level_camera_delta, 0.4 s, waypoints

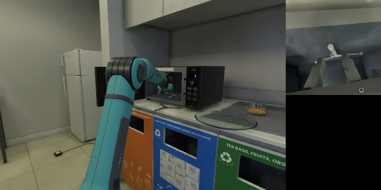R 216 207 1237, 44 60 67, -85 2 53, 34. Base. Camera 1187, 0 17 98, 100 1 0

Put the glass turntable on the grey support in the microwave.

R438477411496505486500
